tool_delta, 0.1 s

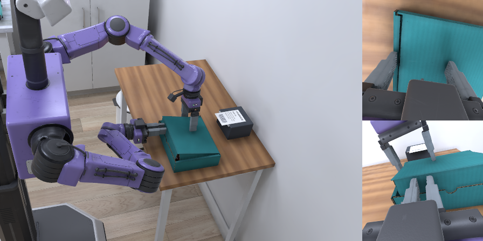R 62 1071 1111, 95 5 31, 31 0 -95, 16. L 169 1069 1165, 6 98 -18, 30 -19 -94, 90. Base. Camera 1151, 9 67 73, 99 -13 0

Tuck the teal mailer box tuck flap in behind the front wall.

R500500502 L500500510506500500501 B500500500
